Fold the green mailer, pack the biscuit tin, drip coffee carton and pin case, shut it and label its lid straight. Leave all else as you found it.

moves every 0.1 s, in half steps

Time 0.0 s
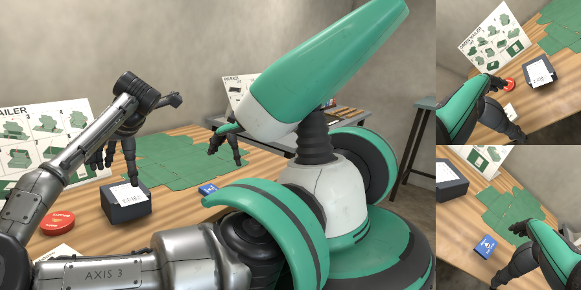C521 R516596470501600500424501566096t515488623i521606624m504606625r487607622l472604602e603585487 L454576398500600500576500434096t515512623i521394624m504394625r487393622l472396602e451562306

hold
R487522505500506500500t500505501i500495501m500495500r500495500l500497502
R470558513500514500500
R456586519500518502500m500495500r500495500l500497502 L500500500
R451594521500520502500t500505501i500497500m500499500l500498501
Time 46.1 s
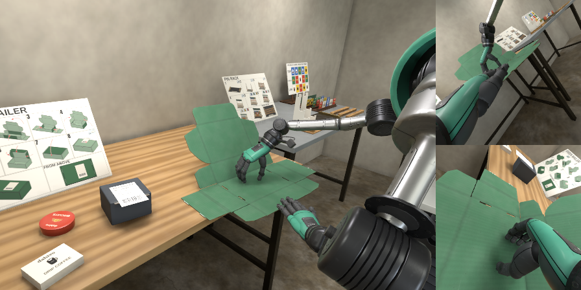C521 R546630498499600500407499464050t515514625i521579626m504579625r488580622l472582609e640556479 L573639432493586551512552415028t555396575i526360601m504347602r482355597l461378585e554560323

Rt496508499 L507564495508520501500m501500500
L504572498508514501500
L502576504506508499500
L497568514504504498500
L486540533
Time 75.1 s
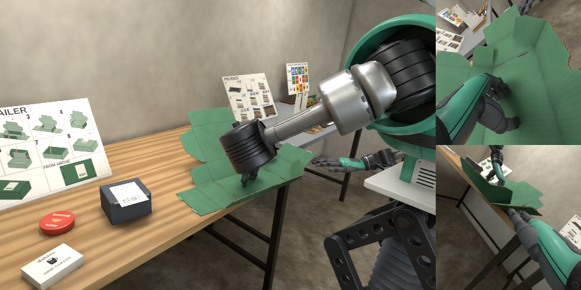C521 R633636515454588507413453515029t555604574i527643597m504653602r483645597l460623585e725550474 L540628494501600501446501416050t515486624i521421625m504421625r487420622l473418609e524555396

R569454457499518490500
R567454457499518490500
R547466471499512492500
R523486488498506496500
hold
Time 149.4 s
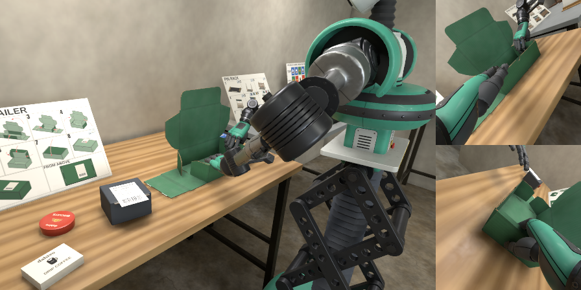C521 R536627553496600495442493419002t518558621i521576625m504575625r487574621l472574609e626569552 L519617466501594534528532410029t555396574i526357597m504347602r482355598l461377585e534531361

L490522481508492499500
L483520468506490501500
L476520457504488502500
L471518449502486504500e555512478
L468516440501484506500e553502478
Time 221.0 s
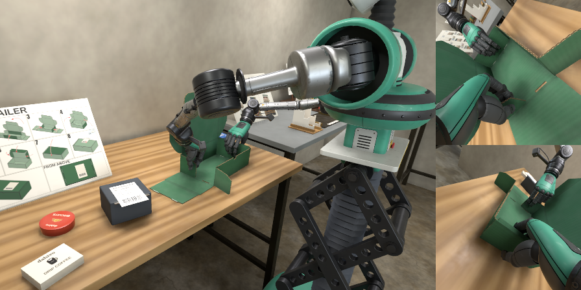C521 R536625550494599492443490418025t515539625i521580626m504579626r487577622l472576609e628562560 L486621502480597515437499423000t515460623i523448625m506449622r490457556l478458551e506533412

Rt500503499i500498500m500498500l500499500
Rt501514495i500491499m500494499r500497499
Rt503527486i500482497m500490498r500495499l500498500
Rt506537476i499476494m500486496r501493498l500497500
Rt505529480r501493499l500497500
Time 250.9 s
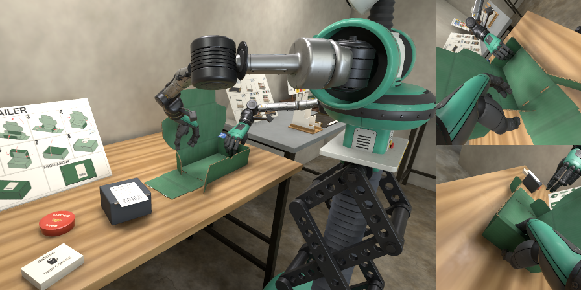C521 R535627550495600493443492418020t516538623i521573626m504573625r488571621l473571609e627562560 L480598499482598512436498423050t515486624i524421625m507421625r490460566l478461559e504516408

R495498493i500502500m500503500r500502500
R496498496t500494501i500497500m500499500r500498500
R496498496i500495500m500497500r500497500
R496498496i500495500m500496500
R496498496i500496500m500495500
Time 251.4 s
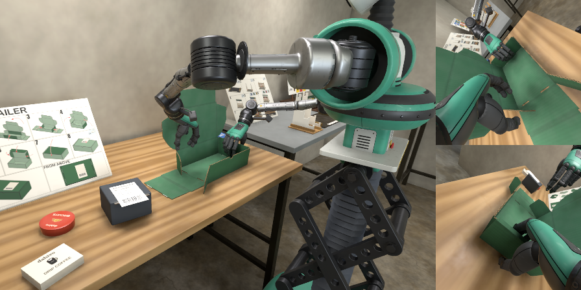C521 R534627548495600493443492418035t515523625i521573626m504574625r488572621l473573609e626562560 L480598499482598512436498423050t515486624i524421625m507421625r490460566l478461559e504516409

hold
R500500498
hold
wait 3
R502498500
R502498498
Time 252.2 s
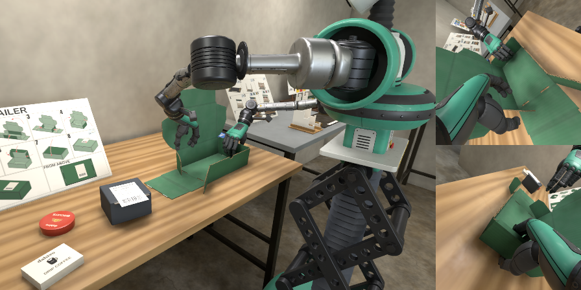C521 R534627548495600493443492418032t515523625i521570626m505570625r488571621l473573609e626562560 L480598499482598512436498423050t515486624i524421625m507421625r490460566l478461559e504516409

R502498498
hold
hold
hold
R500454500
R502410500
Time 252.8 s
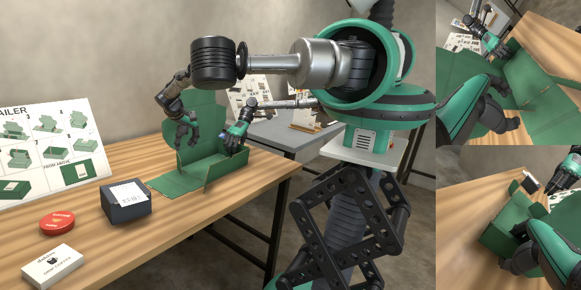C521 R534621548495600493443492418032t515523625i521570626m505570625r488571621l473573609e627561561 L479598499483598512436498423050t515486624i524421625m507421625r490460566l478461559e504516409

R509396511502508498500
R516420520502514496500
R514462522502514496500
R508500515502508498500
R505518509502504498500
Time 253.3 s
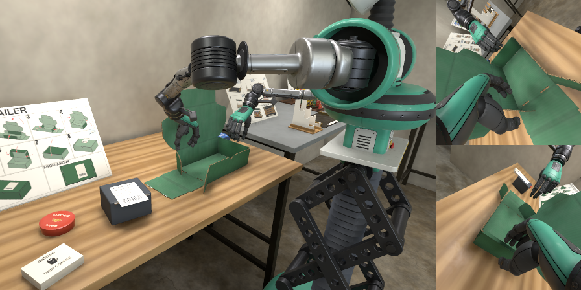C521 R537609552497600496436495424032t515523625i521570626m505570625r488571621l473573609e633556566 L480598499482598512436498423050t515486624i524421625m507421625r490460566l478461559e504516409

R502518502
R500516500
R500518498
R502524500m499501501
R502528502i500502500m499502501
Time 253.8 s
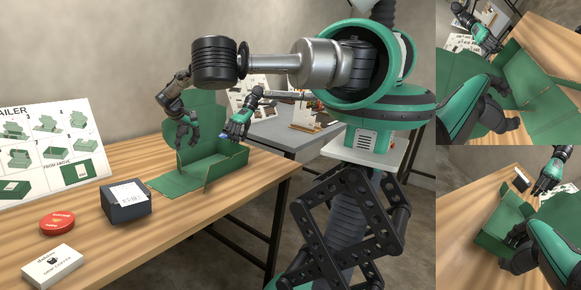C521 R536611552496600496435494424030t515523625i521568625m504568624r488571621l473573609e633556566 L480598498482598512436498423050t515486624i524421625m507421625r490460566l478461559e504516409

R502528502m499503502
Ri500504501
Rm499505503
Ri500505502
Rm499506504
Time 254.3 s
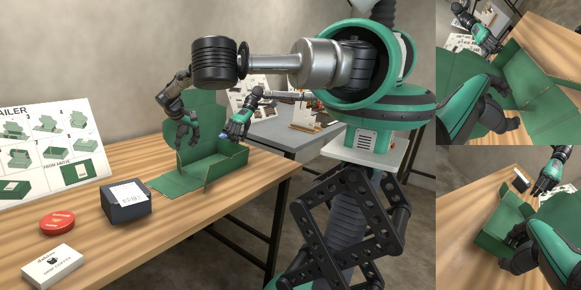C521 R536611552495600495436493424030t515523625i521568624m504568624r488571621l473573609e633557566 L480598499482598512436498423050t515486624i524421625m507421625r490460566l478461559e504516409

Ri500505502
R504524502i501506502m499506504
R504508502m500507504
R502494500
R483494486m500506503
R467504474i500498500
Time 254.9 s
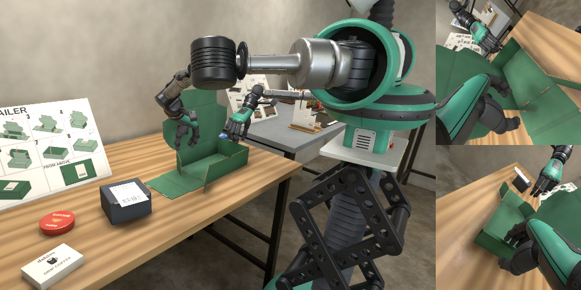C521 R535610552497600496435495424035t515523625i522574627m504574628r488571621l473573609e632556566 L480598499482598512436498423050t515486624i524421625m507421625r490460566l478461559e504516409

R472532479i500497499m500498499
R489560493m500496498
R500578500i500498499m500496498
R500574502
R500546500m500499499
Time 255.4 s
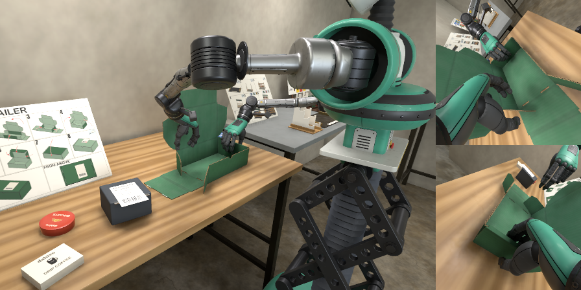C521 R532624549497600496436495424032t515523625i521570625m504571626r488571621l473573609e626561561 L480598499482598512436498423050t515486624i524421625m507421625r490460566l478461559e504516408

R500516500
R500500500
hold
hold
Le503518492
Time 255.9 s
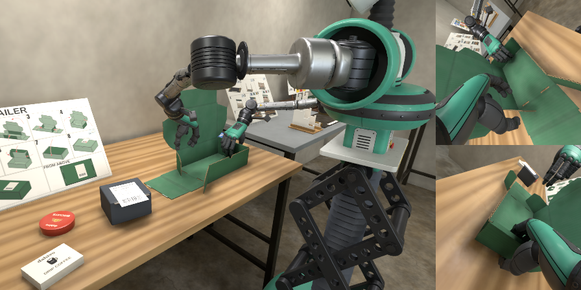C521 R532626549497600496436495424032t515523625i521570625m504571625r488571621l473573609e626561561 L480598499482598512436498423050t515486624i524421625m507421625r490460566l478461559e504516408

R500500500 L500500502e505534487
L500500500e508542483
Le507544487
Le509544489
Le511544491
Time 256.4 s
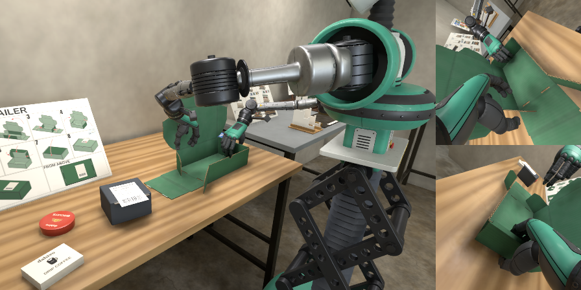C521 R532627549497600496436495424032t515523625i521570625m504571625r488571621l473573609e626561560 L480598499483598512436498423050t515486624i524421625m507421625r490460566l478461559e505526406

Le513544491
L500500500e513546495
L500498500502500502500e512546497
L500498502e514544500
Le518548504
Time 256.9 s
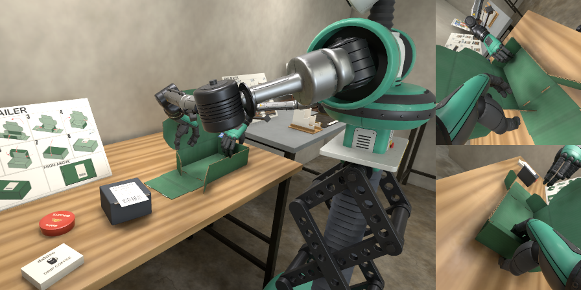C521 R532627549497600496436495424032t515523625i521570625m504571625r488571621l473573609e626561560 L479598499482598513436498423050t515486624i524421625m507421625r490460566l478461559e509538404

Le519550508
L498500500e521550510
Le523550515
Le524552517
L500498500e526550521
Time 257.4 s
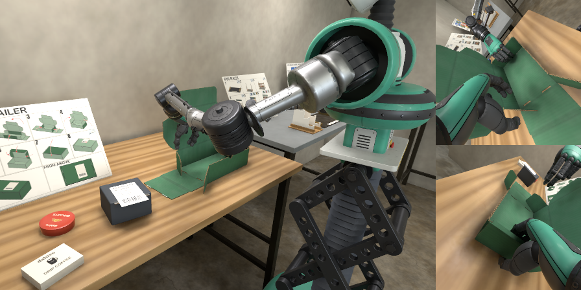C521 R532627549497600496436495424032t515523625i521570625m504571625r488571621l473573609e626561560 L479598499482598513436498423050t515486624i524421625m507421625r490460566l478461559e514551407

Le529550525
Rt500504500i500497500m500497500r500497500l500497500 L502496498500496498500e530546521
Rt500506500i500495500m500495500r500495500l500495500 L509498487505486490500e529536495
Rm500495500 L515494475512476483500
R500498500t500505500i500495500m500495500r500495500l500495500 L520492468514472479500
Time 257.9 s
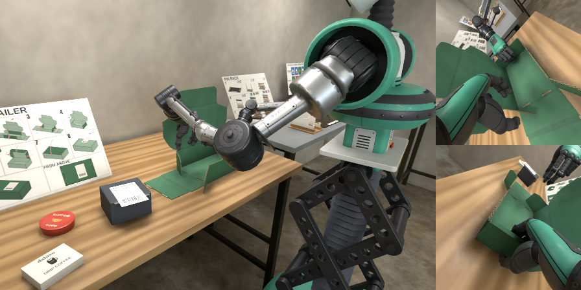C521 R532627549497600496436495424023t515528625i521566625m504566625r488567621l473569609e626561560 L481597497487598515443505418050t515486624i524421625m507421625r490460566l478461559e522561407

Rt500505500i500495500m500495500r500496500l500495500 L522492466515472477500
Rt500505500i500495500m500495500r500496500l500495500 L522494468517470478500
R500500502t500505500i500495500m500495500r500495500l500495500 L521496470516470480500
Rt500505500i500495500m500495500l500495500 L523498472516468482500
Rt500505500i500495500m500495500r500495500l500495500 L525498473516468484500
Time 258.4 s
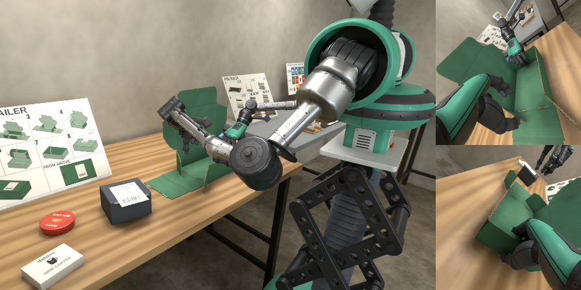C521 R532627549497600496436495424009t515535625i521559626m504559625r488560621l473562609e626561560 L487596489499596527470526408050t515486624i524421625m507421625r490460566l478461559e531565393

R498498500i500494500m500495500r500495500l500495500 L527500475517466488500
Rt501511496i499495498m500497498r500493500l500495500 L527502477517466490500
R500504500t503527488i499487494m501494496l500496500 L526506481517464494500
R500506500t505541477i498481490m501491495r501495498 L526508483515464496500
R500508500t506542475i498479490m501490495r501493497l501497499 L528508485514464498500
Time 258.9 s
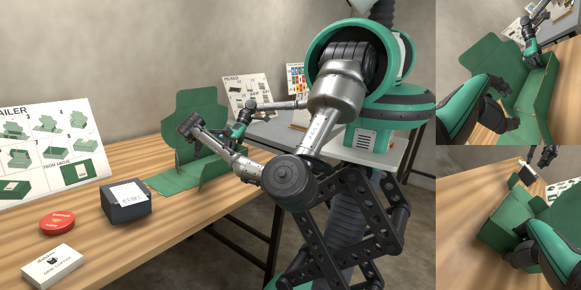C521 R532627549497600496436495424004t516538624i522557625m504557625r487556622l472556610e626561560 L493596484497592539498539408050t515486624i524421625m507421625r490460566l478461559e547568379

R502510500i498477489m500489495l501497499 L530508487514464500500
R502512500t505540476 L529510489514462502500
R502516500 L527512491514462502500e597522494
R500516502500500500500 L525512491514462503500e606526507
L525516493514462503500e612524520
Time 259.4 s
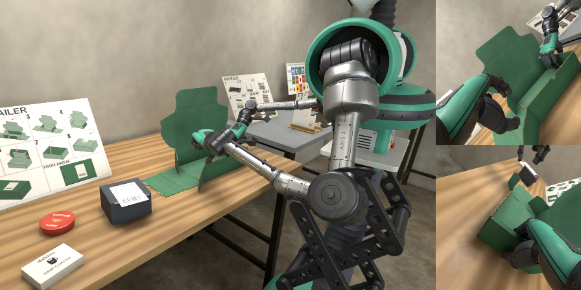C521 R532627549496600496436495423003t516539624i520557625m503556625r487555622l472555609e625561560 L501599481480586548530552420050t515486624i524421625m507421625r490460566l478461559e570572375

L523524494514462503500e615522535
L520534500512466501500e606518546
L511550511508478501500
L496560518504490500500
L480558516
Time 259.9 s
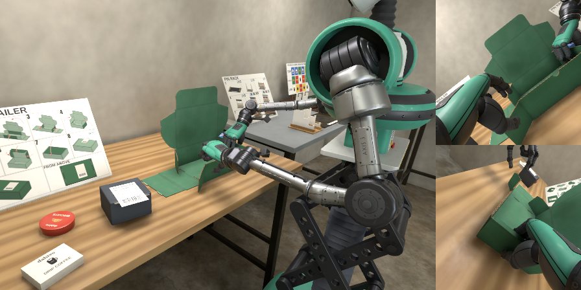C521 R532627549496600496437495423002t516539624i520557625m503556625r487555622l472555609e625561560 L504609481467581549546559434050t515486624i524421625m507421625r490460566l478461559e589576382

Rt504539477r501493497 L466544512496500500500
L450522513489504495500
L440508518481510488500
L441502526477518485500
L450500535477524487500e404508530
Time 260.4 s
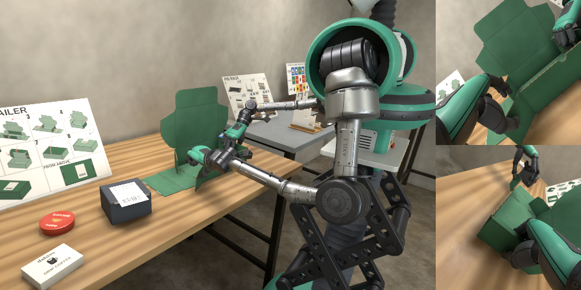C521 R532627549496600496437495423002t516539624i519557625m503556625r487555622l472555609e625561560 L493615485476587542545549425050t515486624i524421625m507421625r490460566l478461559e574580389

L465498543487532493500e401496519
L477496546494538497500e406488514
L489498545498540500500e418484515
L497496546500540500500t500499500e433488527
L509498549500540500500
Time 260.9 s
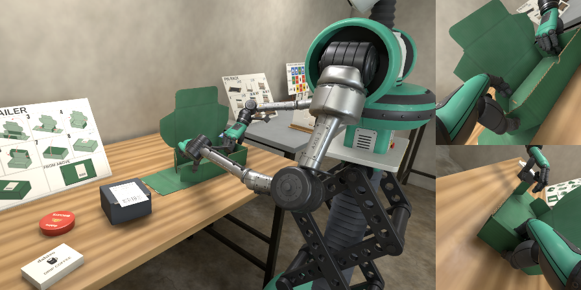C521 R532627549496600496436495423002t516539624i519557625m503556624r487555621l472554609e625561560 L488614496491591541520542411051t515487624i524421625m507421625r490460566l478461559e552578394

L519498550500540500500t500498500
L529500549500540500500
L537500546500538498500t502497500
L542500537500532498500
L534502520500520500500
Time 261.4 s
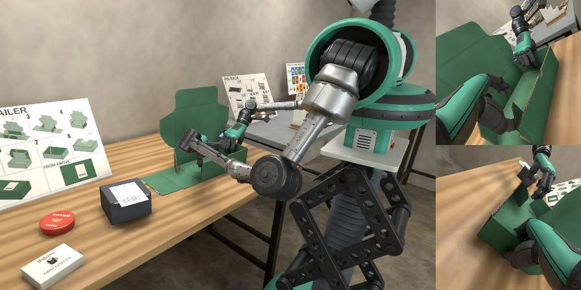C521 R532627549496600496436495423002t516539624i519557625m503556624r487555621l472554609e625561560 L496614507505591542492542410051t514487624i524421625m507421625r490460566l478461559e543577404

L493502487500496500500t502497500
Rt503539478m501490496l500498499 L456500457500474498500
L445490436500464498500t502499500
L458478427500468500500t501501500
L476448429500480500500t500502500
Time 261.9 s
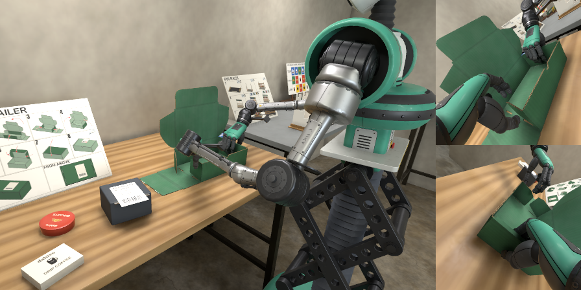C521 R532627549496600496436495423002t515539624i519557625m503556625r487555621l471554609e625561560 L490612496499591542505542409048t516484624i524421625m507421625r490460566l478461559e546576395

L490428428500490500500t499502500
L502430422498490500500
L510450411494484497500
L517478401492474497500
Rt502539477i500476488l502498500 L521500396490466497500e588476427
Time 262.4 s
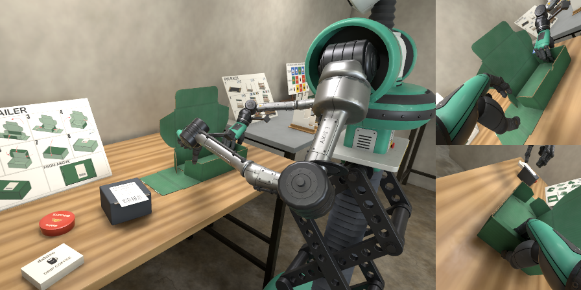C521 R532627549496600496436495423002t515539624i519557625m503556625r487555621l471554609e625561560 L490597474493592539518540410050t515486624i524421625m507421625r490460566l478461559e554568375

L526512392490462495500
L523512402490464495500
L513508439494478497500
Ri498477489 L502504478496490500500
L496502498498498500500
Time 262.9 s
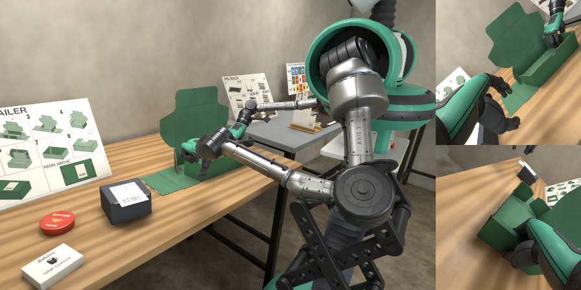C521 R531627549496600496436495423002t515539624i521557625m503556625r487555621l472554609e625561560 L495599455486594532540535415050t515486624i524421625m507421625r490460566l478461559e573565366

hold
hold
Li500499500
Lt518492501i501488500m500494501r500500502
Lt544469492i502467494m500474502r500501518l501503506
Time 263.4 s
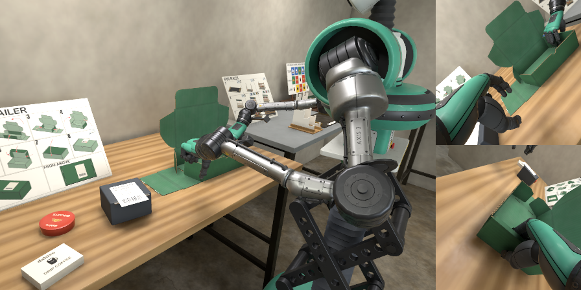C521 R531627549496600496436495423002t516539624i523557625m503556625r487555621l473554609e625561560 L495599455486594531540534415052t524483625i524415625m507417626r490460567l478461559e573564366

Lt553447476i503449483m499451495r496472549l496490533
Rt501539478m502491496 Lt535432459i502450474m498437478r492421546l486454544
Lt499435455m498453476r493400516l479423524
Ll484426495
Lt486480485i500495494m499491491r500468483l494460485
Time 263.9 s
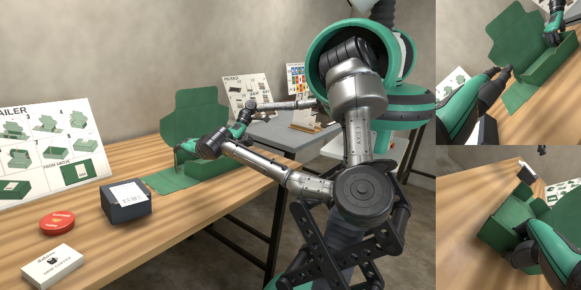C521 R531627549496600496436495423003t516539624i523557625m505556625r487555621l473554609e625561560 L495599455486594531540534415030t560399576i527359599m505349605r483363606l460386593e573564366

Lt493493495r500490491l500485488
R504514500 L502506498i500498498r500494493l500495495
R506512501498496500500 L511526487500496500500t498499501
R506508503496494502500 L523546474502494500500t501501501
R506506503494492503500 L532556467502494500500r500499499
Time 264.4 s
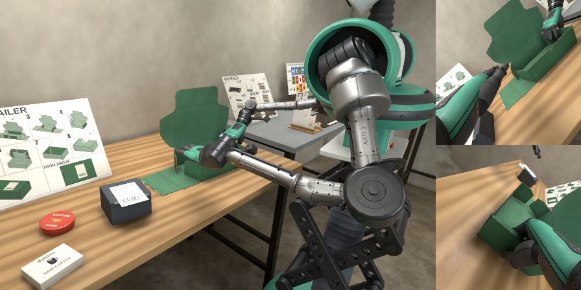C521 R531627549495600494438492422003t516539624i523557626m505556625r487554621l473554609e625561560 L498605451485594532542535416030t557396574i527356597m504347602r483356597l460377585e578564365

R508504505496492504500 L534556465502494500500t500500501
R508500505496492504500t500538478r501493497l502498499 L532556465500492500500
R506498505496492504500 L532556465500492502500
R502494502495492506500 L532556467502492502500t497499500
R502492502495492506500 L532558465502494500500t495498500
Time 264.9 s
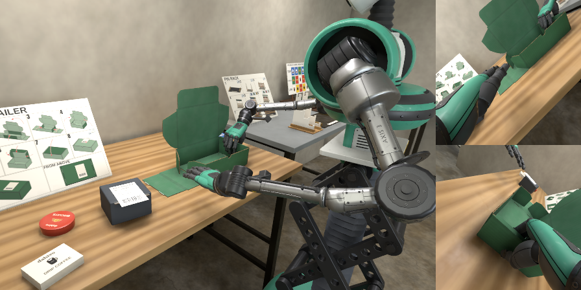C521 R532627550492599490443488418003t517539624i523557626m505556625r487554621l474554609e625561560 L505618443482593532546536419030t557397575i527356597m504347602r483355597l460377585e592562365

R502490502495494506500 L532558465502494500500t495498500
R502490502493494505500 L532556465500494500500t499499500
R504492502493492505500 L532556465500492500500
R504492504495492506500 L530552469500492500500
L518532480t503501500
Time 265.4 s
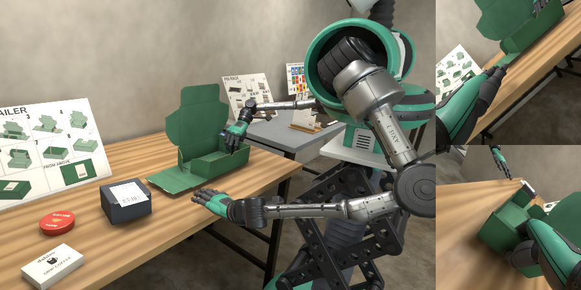C521 R533625551489598485449482416003t517539624i523558626m505556625r488554621l474554609e625561560 L513633434480593532551537423029t554395574i527356597m504347602r483355597l460377585e602562370

Lt501500500
hold
Lt501500500
R500498500498500502500t499537479i496475488l500498499
R500498502494500503500
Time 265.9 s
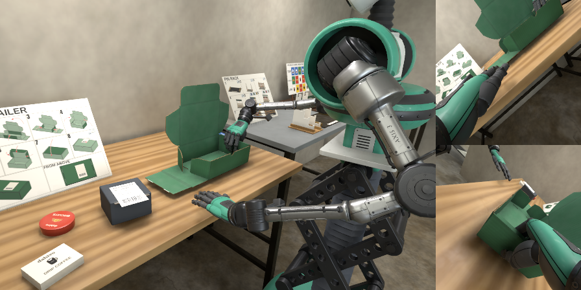C521 R533624551488598485450481416003t517539624i522558626m505556625r488554621l473554609e625561560 L514634433480593531552537423030t557396574i527356597m504347602r483355597l460377585e603562370

R502498502491500505500 Lt497499500
R504500502491500507500
R504500504491500509500i497474486r501493497
R504498504491500509500 Lt501500500
R502498504491500507500
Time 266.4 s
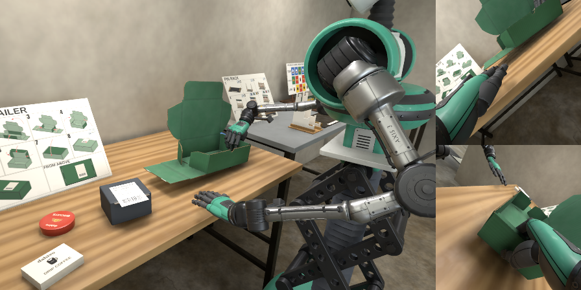C521 R533624551482596477451471418003t517539624i522558626m505556625r488553621l473553609e625562559 L514634433480593531552537423029t555396574i527356597m504347602r483355597l460377585e603562370

R502498502494500503500
Lt501501500
Lt501500500
Lt499500500
L496508504t499500500
